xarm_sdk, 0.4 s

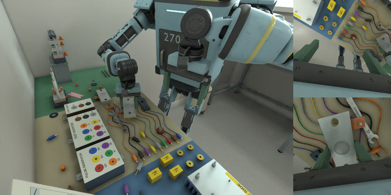R 360 -98 55, 0 1 -100, 75 -67 -1, 56. L 393 180 268, 0 0 -100, 0 -100 0, 110. Base. Camera 791 340 529, -66 -50 -56, -63 78 4
right.set_servo_cartesian([360.2, -98.2, 54.9, -179.7, -0.3, 48.2])
right.set_gripper_position(430)
left.set_servo_cartesian([393.2, 179.6, 267.8, 180.0, 0.0, 0.0])
left.set_gripper_position(850)
base.move(0.0, 0.0, 0.0)

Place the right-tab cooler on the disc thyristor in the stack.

right.set_servo_cartesian([375.2, -137.8, 73.9, -179.7, -0.2, 30.8])
right.set_gripper_position(353)
left.set_servo_cartesian([393.1, 179.7, 267.8, 180.0, 0.0, 0.0])
base.move(-0.1, 0.1, 0.0)
